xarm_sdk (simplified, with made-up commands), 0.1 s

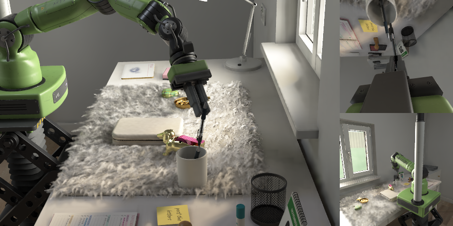R 590 -328 223, 31 -62 -72, 90 44 0, 10. Camera 601 -1466 697, -7 92 -39, 100 6 -5
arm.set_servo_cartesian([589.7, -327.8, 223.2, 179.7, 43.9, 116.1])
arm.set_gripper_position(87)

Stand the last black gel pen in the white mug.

arm.set_servo_cartesian([588.2, -325.4, 207.0, 179.5, 43.8, 115.8])
arm.set_gripper_position(62)
